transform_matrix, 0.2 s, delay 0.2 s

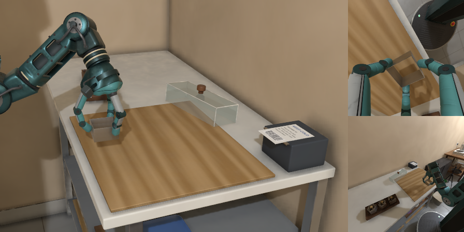R 202 -277 83, -1 -1 -100, 32 95 -1, 65, tips 0 -43 153, 33 19 152, -37 21 153. Camera -629 -808 541, 85 35 -40, 39 -92 2
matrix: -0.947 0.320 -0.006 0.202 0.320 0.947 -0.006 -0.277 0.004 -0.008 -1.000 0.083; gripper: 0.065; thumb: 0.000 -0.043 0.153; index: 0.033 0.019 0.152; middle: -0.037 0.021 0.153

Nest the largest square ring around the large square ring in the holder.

matrix: -0.947 0.320 -0.007 0.202 0.320 0.947 -0.003 -0.277 0.006 -0.005 -1.000 0.092; gripper: 0.051; thumb: 0.000 -0.035 0.151; index: 0.029 0.015 0.151; middle: -0.029 0.014 0.151
